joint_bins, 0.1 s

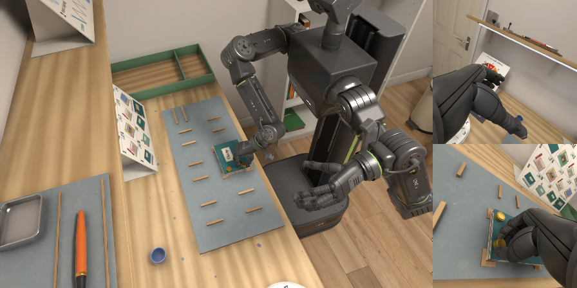R joints 107 -18 -120 97 77 -81 141, 406 121 45, 0 0 -100, 91 -42 0, 12, tips 13 26 105, 21 50 106, 5 51 105, -9 36 47, -18 35 43. L joints -11 65 69 123 78 -78 81, 397 455 410, 72 -56 -41, -64 -76 -8, 81, tips 13 10 103, 18 -89 104, 3 -90 105, -11 -90 102, -24 -88 86. Torso joints 637. Base. Camera 637 735 946, -14 -63 -76, -95 30 -7

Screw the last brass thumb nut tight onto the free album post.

128 128 128 128 128 128 128 0 128 125 129 128 129 128 128 129 128 128 128 128 128 128 128 128 128 128 128 128 128 128 255 128 128 128 128 128 128 128 128 128 128 128 128 128 128 128 128 128 128 128
